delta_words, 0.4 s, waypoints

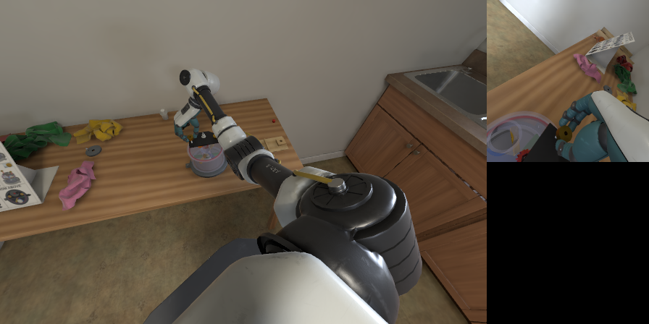R -215 532 533, 0 100 -2, -92 -1 -40, 18, tips 15 29 124, 24 63 126, 6 63 125, -10 43 56, -22 42 51. Base. Head -43 53. Camera 690, 0 80 60, 100 0 0

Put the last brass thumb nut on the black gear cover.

R down 9 near 1 close 15t501510497i499495499m501496498r500499500l501500500 B500500500 E501500
